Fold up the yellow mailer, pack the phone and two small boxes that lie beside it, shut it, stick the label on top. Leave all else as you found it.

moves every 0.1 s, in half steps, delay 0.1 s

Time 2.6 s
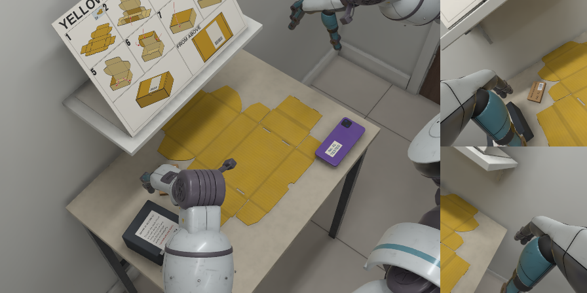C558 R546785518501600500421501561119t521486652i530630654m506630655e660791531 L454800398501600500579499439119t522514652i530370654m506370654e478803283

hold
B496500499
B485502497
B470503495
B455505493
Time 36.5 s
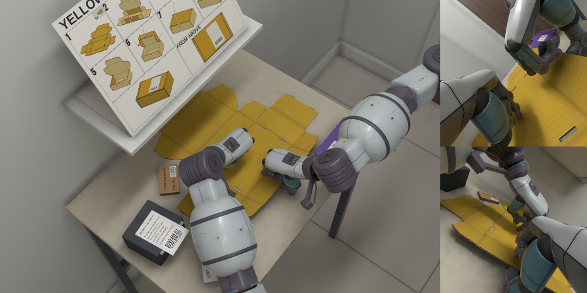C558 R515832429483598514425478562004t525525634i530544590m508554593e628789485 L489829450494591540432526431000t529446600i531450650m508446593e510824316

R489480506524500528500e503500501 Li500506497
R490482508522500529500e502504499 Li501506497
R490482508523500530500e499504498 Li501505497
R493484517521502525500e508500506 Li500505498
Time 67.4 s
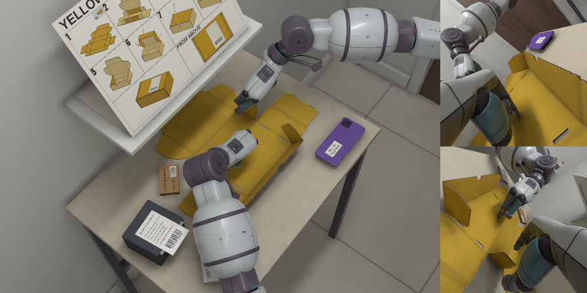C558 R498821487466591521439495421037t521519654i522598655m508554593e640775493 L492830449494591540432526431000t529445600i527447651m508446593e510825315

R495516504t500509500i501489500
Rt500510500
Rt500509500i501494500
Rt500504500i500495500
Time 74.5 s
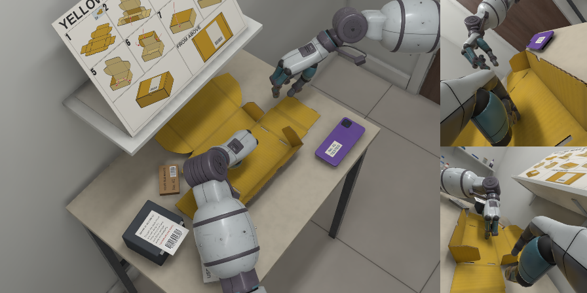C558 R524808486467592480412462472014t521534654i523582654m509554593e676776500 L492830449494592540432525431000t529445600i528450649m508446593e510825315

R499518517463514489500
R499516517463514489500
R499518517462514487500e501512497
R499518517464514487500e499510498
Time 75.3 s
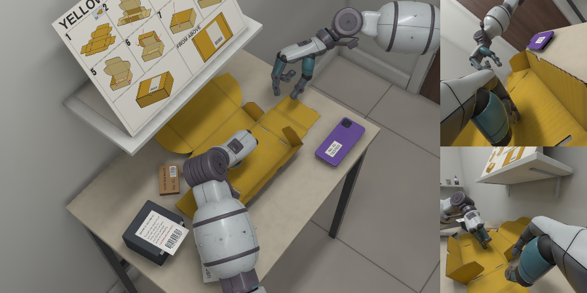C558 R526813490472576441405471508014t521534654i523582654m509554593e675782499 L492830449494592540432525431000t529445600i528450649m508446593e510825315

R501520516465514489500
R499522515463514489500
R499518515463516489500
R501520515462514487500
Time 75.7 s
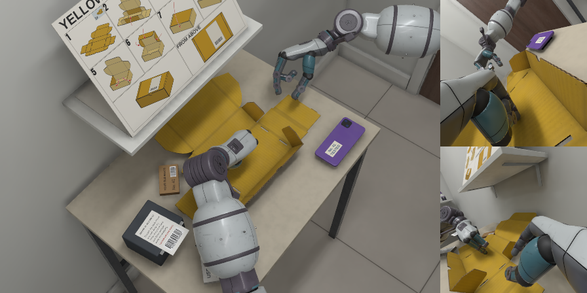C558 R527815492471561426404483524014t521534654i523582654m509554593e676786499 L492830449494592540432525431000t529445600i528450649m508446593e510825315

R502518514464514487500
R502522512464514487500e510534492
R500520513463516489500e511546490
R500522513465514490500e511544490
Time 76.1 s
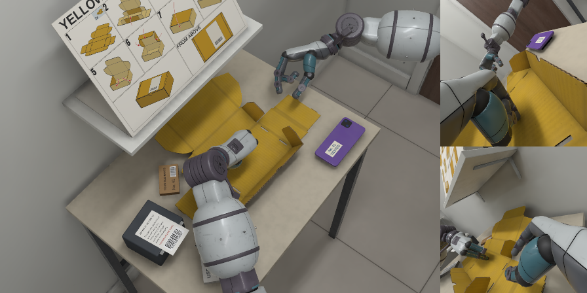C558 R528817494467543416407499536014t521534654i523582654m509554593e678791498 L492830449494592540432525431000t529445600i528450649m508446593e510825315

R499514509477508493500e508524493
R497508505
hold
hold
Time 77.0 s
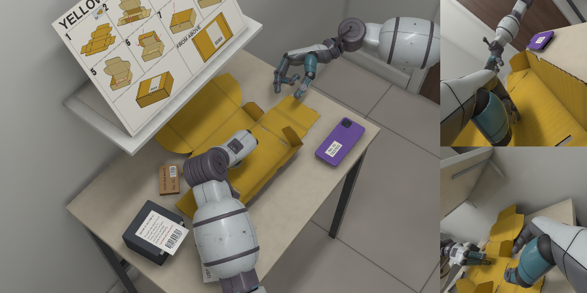C558 R528819496463530412409509541033t521523655i522597655m508556600e679797496 L492830449494592540432525431000t529445600i528450649m508446593e510825315

Rt499443477i503552477m497594525
Rt498465481i506529484m500570503
Rt501483488i504514491
Rt504494494m501515494
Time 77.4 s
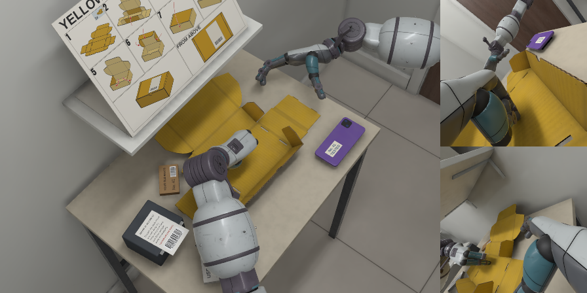C558 R528818496463530412409509541119t518460636i528657633m505650636e679797496 L492830449494592540432525431000t529445600i528450649m508446593e510825315

Rt503497496
Rt501499497
hold
R490508508t500502501i500497503m500498502
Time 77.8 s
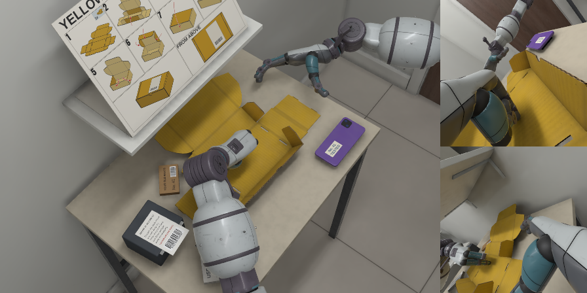C558 R528818496463530412409509541119t521456630i530660631m506660632e679797496 L492830449494592540432525431000t529445600i528450649m508446593e510825315

R459516530499496498500t500501500i500498501m500499500
R428528555497492497500t500505504i500495503m500498501e386530481
R407534562497492497500t500501501i500498502m500499501e352526473
R407536550497492497500t500502501i500498501m500500501e352510467 L492536501
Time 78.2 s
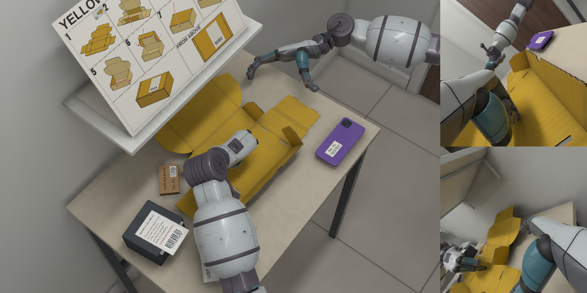C558 R520821503467529410408511537119t521459632i530656633m506658632e669799495 L492830449494592540432525431000t529445600i528450649m508446593e510825315

R413522512t500507505i500495503m500497502
R424516473t500501501i501500500m500498502 L491534499
R439506450502502499500t500503502i500498502m500499501
R457498447502504499500t500497498i500503499m500500501
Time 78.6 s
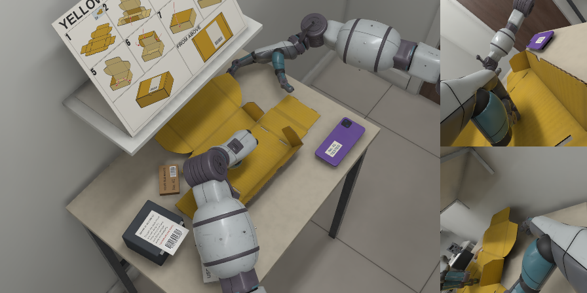C558 R505825503470528409407512534119t521462635i530654635m506656635e645801489 L492830448494592540432525431000t529445600i528450649m508446593e510825315

R481498443503506501500e533502510
R503502438
R521506436500504500500i500501499
R527508434500502500500
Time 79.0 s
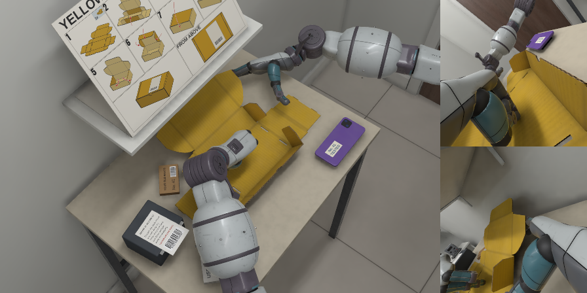C558 R502824491467530410408511537119t521460634i530656634m506656635e649802490 L492830449494592540432525431000t529445600i528450649m508446593e510825315

R534510438500502500500
R539510441501504502500e570502513
R545514445
R546512447501504502500i501499501
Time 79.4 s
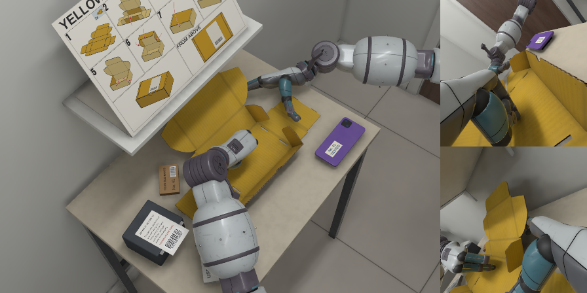C558 R510825478464530411409510540119t521460633i529657634m506656635e663804493 L492830448494592540432525431000t529445600i528450649m508446593e510825315

R539514451501506502500
R532510456503510501500
R520510460506520504500e552474512
R514510460506526506500i501497502e545452517
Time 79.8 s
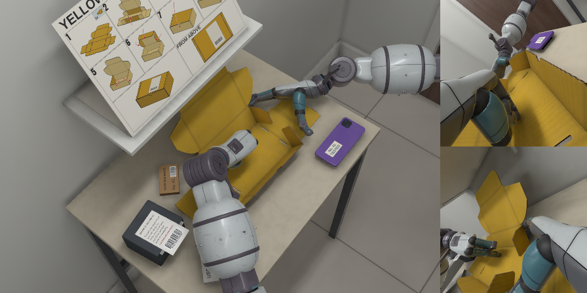C558 R518826469458530414412508546119t521460633i530659632m506656635e676803494 L492830449494592540432525431000t529445600i528450649m508446593e510825315

R508512468506526506500i501495503
R503510478504522505500i500494504
R501512485504520505500i499494504
R502510487503518503500i498494504
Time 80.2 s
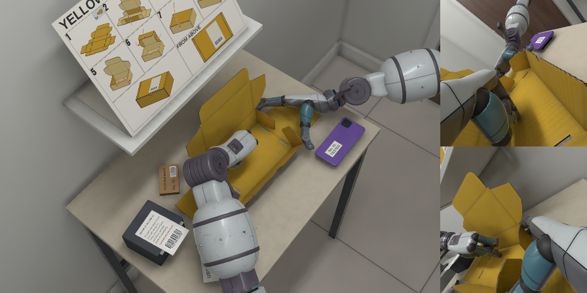C558 R519827463442531424421502561119t521460633i532658633m506656635e682793497 L492830448494592540432525431000t529445600i527449649m508446593e510825315

R502508493503512501500
hold
hold
R497508505
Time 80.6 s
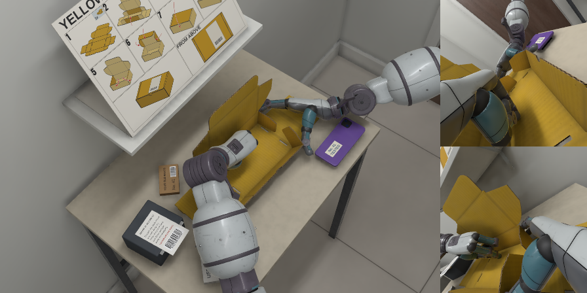C558 R520827461437531429425499566119t521460633i531657634m506657635e681781500 L492830448494592540432525431000t529445600i527449649m508446593e510825315

Ri498495503
R499508503t501503504i499498501
R501506502t500505506
R498506501499504498500i499499501
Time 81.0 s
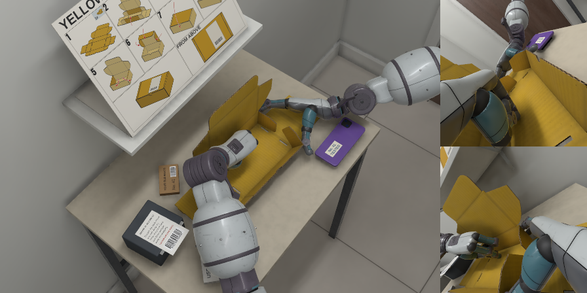C558 R520827461437531429425499566119t521461635i531657634m506657635e681781500 L492830448494592540432525431000t529445600i528450649m508446593e510825315

Rt500504504
R495504504t500503502
R494506506
R490506509
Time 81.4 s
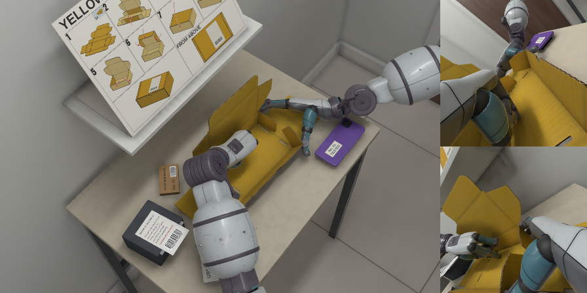C558 R520827461437531429426500567119t521466640i530658634m506658635e680778500 L492830448494592540432525431000t529445600i528450649m508446593e510825315

R489506510
R487506511
R485506511t501504501i499491505m500496501
R485506511t501514507i499485508m500493503
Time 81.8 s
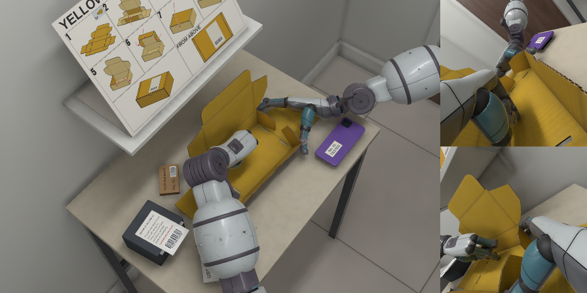C558 R519827463436531429426500567119t521466640i530658634m506656635e680779500 L492830448494592540432525431000t529445600i528450649m508446593e510825315

R485506511t501523510i499480509m500491503
R486506509i500483507
R485508507t500516507i500487506m500495502
R485508505i500491504 L492534501i501506497
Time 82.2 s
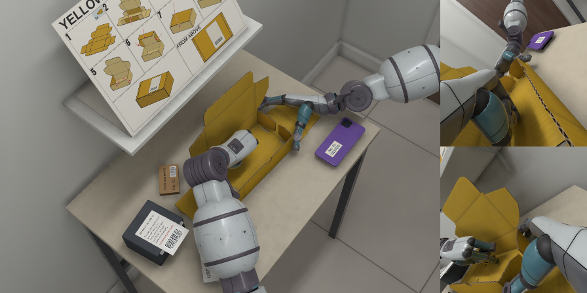C558 R517827465436531429426500567119t522483648i530642641m506647638e679781500 L492830449494592540432525431000t529445600i528450649m508446593e510825315

Rt499509503
R487506506t498511503i499492504m500498502
Rt499513502i500490504m500496503 Li501507496
Rt499515502i500489505m500494504
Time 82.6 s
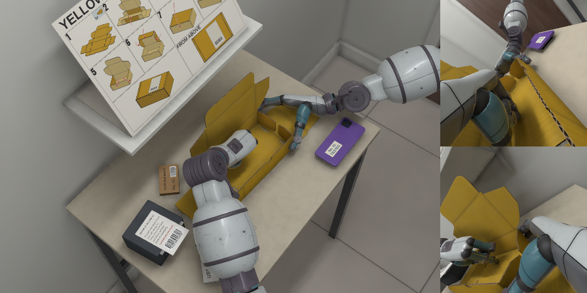C558 R516827465436531430426500567119t522486650i529638644m506645640e678781500 L491830449494592540432525431000t529445600i528449650m508446593e510825315

Rt499516502i500489505m500494504
Rt499515502i500489505m500495503
Rt499517503i500487505m500496503
Rt499518503i499486505m500495503
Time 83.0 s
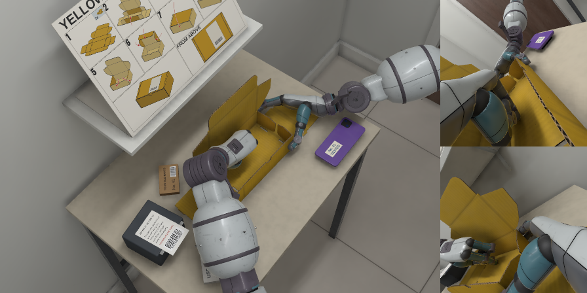C558 R516827465435531430427500568119t522488650i530637646m506639645e677780500 L491830449494592540432525431000t529445600i528450649m508446593e510825315

Rt498519503i499486505m500495503 L494530500
Rt498520503i499486505m500494503 L499512496
Rt498521503i499485505 L503490491499498498500
Rt499523503i499485505m500494502 L504476486505488490500i501506497
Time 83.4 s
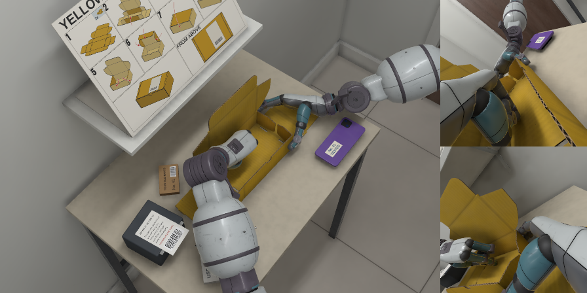C558 R515827465435531430427500568119t522487650i530636648m506637647e677780500 L492830448494592539432525431000t529445600i528452648m508446593e510825315

R501504502m500494503 L501464485511478484500i499498502
R513504513 L501470483512472479500i498490505
R523506526500498500500t499523503i499484505m500492502 L499470484513470477500i498490505
R533506537t499524504m500491502 L501474483515470476500i499493503
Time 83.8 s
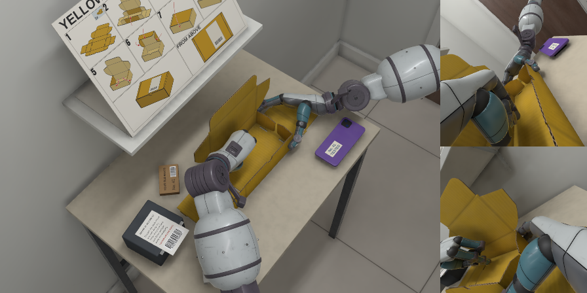C558 R516827467436531430426500567119t522488650i531636648m506637649e678781500 L492824445498590544447536423000t529445600i527446651m508446593e511827309

R537506541 L501472485515468476500
R537504541 L501472483515468476500
R534506539t498526504i498485505m500492502e544544487 L501474485515470476500
R534506539e541538489 L505478490513470477500
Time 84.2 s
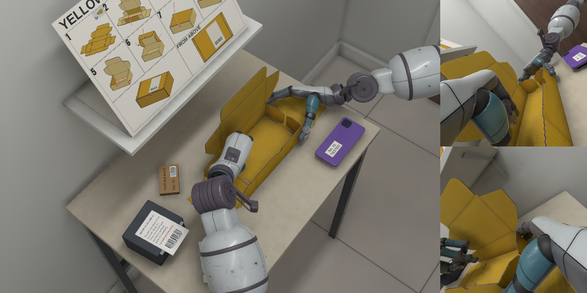C558 R523827474436531430426499567119t523486650i531635649m507636649e688791498 L493817442502585552471551419000t529445600i526440654m508446593e514833300

R534506539e538534487 L508482499511470475500e517522473
R534506539500498500500e538532487 L514486510508470474500
R535506541e538526487 L518490515506470473500
R534506539e534524489 L521492518506470473500
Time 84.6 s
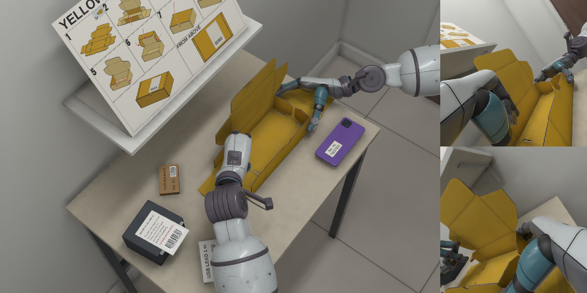C558 R530828481437532429425499566119t523487651i531636649m507636650e696797496 L495813442505581558498559419000t529445600i526440654m508446593e518837295

R534506539t497527503i498485504m499491502e532520489 L518492517506468473500
R523506526e518516492 L518494517506470473500
R511506513 L521492518506470473500
Rt497525503i499484505m500489503 L521492518504470473500
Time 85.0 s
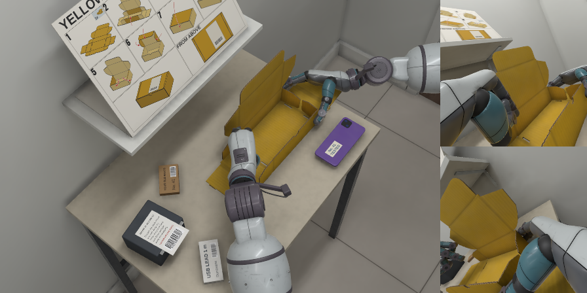C558 R536828487437532429425499566119t523489651i530637648m506638650e702800494 L499811446508578562526559423000t529445600i526440654m508446593e523844298

R499506503 L521494518504468473500
L519492519504468473500
L521492518504470473500
L521492518504470473500
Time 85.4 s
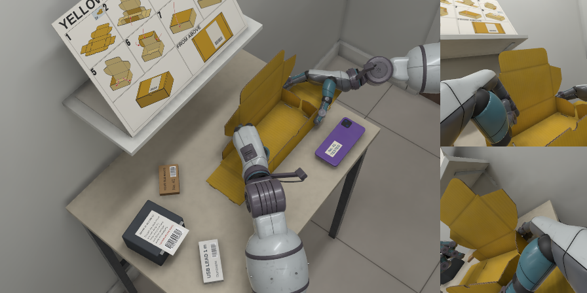C558 R536828487437532429425499566119t523488651i531638648m507638650e702800494 L503809450510574567553553434000t529445600i526440654m508446593e532852306

L521492518504468473500
Rt496525502i499485504m500488502 L521494520504468473500
L521492520504470473500
L521492518502470474500e543518561
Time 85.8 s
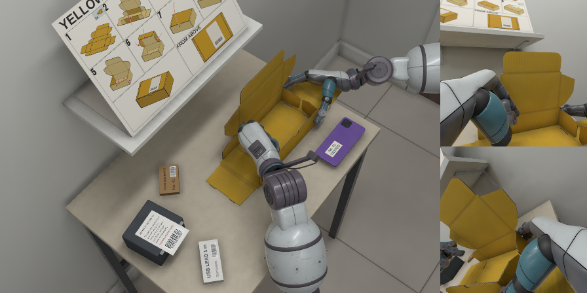C558 R536828487437532429425499567119t523488651i531637648m507637650e702800494 L507807453509570571574543449000t529445600i526440654m508446593e543860318

L520494517503472476500e518502542
L515496512501480485500e500494519
Le494494508
Ri498486505m500486503
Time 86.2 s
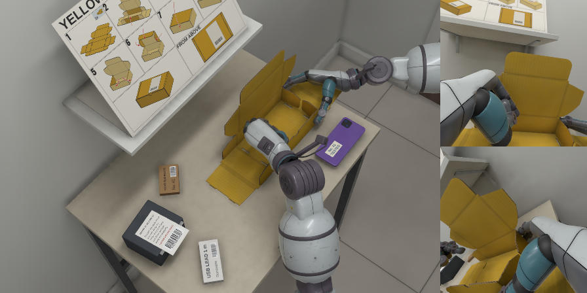C558 R536828487437532429425499566119t524489651i531638648m507638650e702800494 L510806456507567574587532463000t529445600i526440654m508446593e548862327

hold
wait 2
Rt495523503i499486505
L499504503
hold
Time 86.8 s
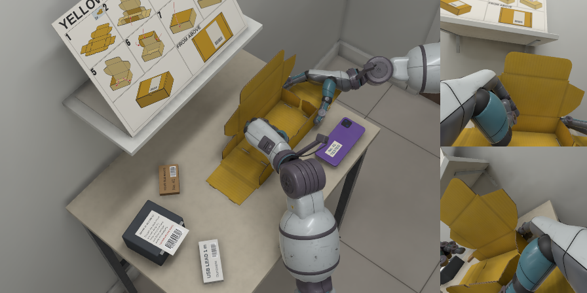C558 R536828487437532429425499567119t523489651i531639648m507638650e702800494 L510806456507567574587532463000t529445600i526440654m508446593e548862327

hold
hold
L473476515513494496500e476484497
L448456528525488492500e477480512
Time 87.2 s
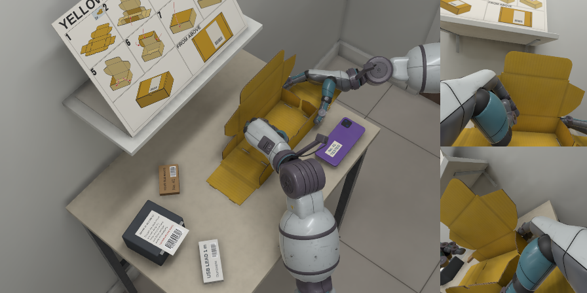C558 R535828487436532430426499567119t523488651i531638649m507637650e702800494 L510806456507567574587532463000t529445600i526440654m508446593e548862327

L438460535523488492500e485482526
Rt495526503i499487504 L447482538515492495500e486482521
L450498540e477476514
L450506540e478476516
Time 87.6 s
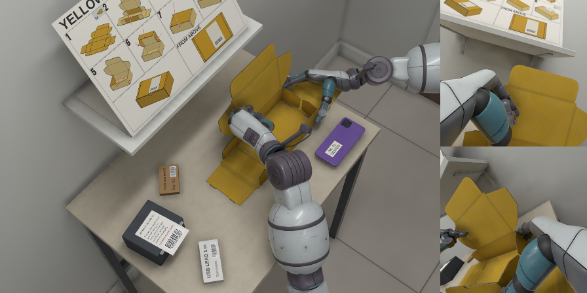C558 R536828487436531430426499567119t523487651i531637649m507637650e702800494 L499799464504556583591532473000t529445600i526440654m508446593e544858330

L451512542e484480522
L458512533499502498500m500499501
L488508489497508492500
L520508441496514487500
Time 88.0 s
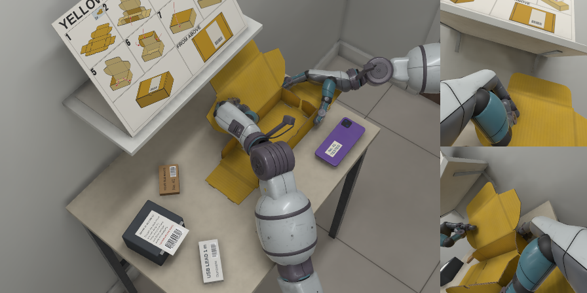C558 R535828487436531430426499567119t523488651i531638649m507637650e702800494 L490800470505556583591531473000t529445600i526442653m508446593e539853334

L537508408493518485500
L531512401491522484500
L499522408484524489500
L463534413476526491500
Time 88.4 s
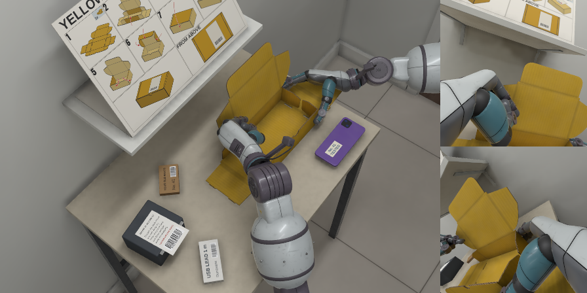C558 R536828487436532430426499567119t523488651i531638649m507637650e702800494 L496802453521559578589521461000t529445600i526440654m508445593e536854321

L438544419472526492500
L432552428473526490500
L430568454477526487500
L428576486482524485500
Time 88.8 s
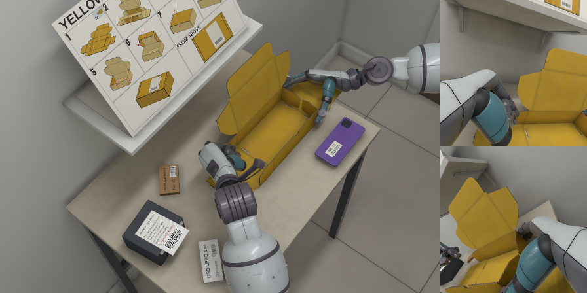C558 R536828487436532430426499567119t523488651i531637649m507637650e702800494 L486812438536570562582508443000t529445600i526440654m508445593e526847305

L427574528490516489500
L437562557
L473542566
L510526556
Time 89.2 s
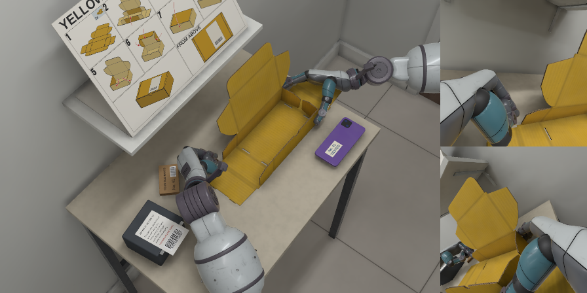C558 R536828487436532429426499567119t523488651i531637649m507637650e702800494 L472825443547570554576499435000t529445600i526440654m508445593e522842309

R498502501500500500500 L498502501500500500500
hold
hold
hold
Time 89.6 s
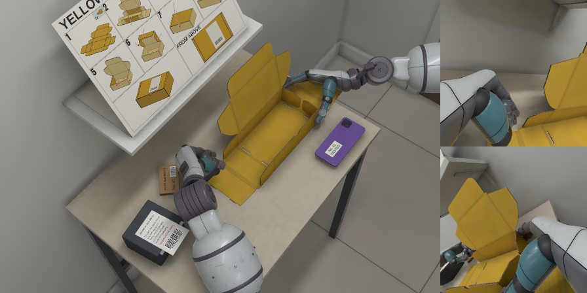C558 R536827487436532430426500567119t522488651i530637649m507637650e702799494 L472825443547570554576499435000t529445600i526440654m508445593e521841311

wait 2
Le484482478
Le467462456
L496500499e457448445
L497498499e458444449
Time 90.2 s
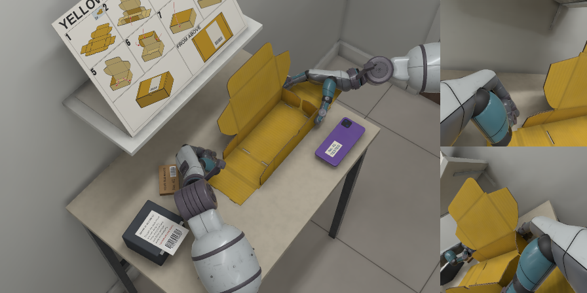C558 R536827487436531429426500567119t522488651i531637649m507637650e702799494 L472826444547570554576499435000t529445600i526440654m508445593e518838307

Le460440450
Le462438454
Le463438459
Le467436463
